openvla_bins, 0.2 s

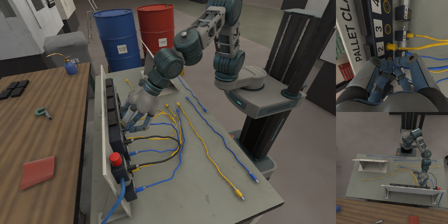R -143 48 591, -55 73 40, 76 64 -14, 7, tips 0 -7 156, 18 0 156, 0 19 156, -9 0 157. Base. Camera 632, -6 -76 -65

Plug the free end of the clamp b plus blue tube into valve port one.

125 128 127 127 129 127 0 128 128 128 128 128 128 128 128 128 128 128 128 128 128 128
